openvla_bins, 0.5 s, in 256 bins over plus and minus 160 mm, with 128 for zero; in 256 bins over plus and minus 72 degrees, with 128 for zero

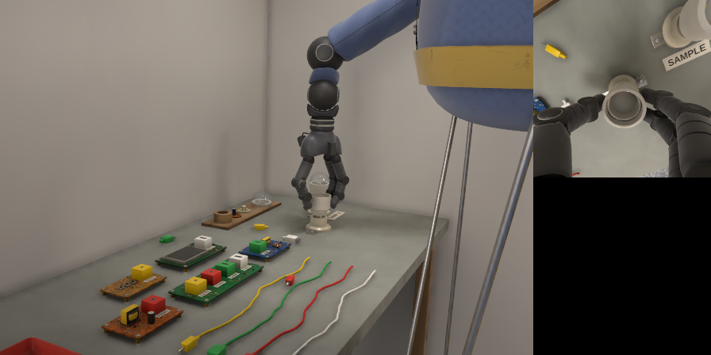R 131 57 1376, -2 98 21, 85 -9 52, 45, tips 0 -33 176, 15 35 178, -15 34 178. Base. Camera 408, 2 -98 -20

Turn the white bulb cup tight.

127 128 129 125 215 146 51 128 128 128 128 128 128 128 128 128 128 128 128
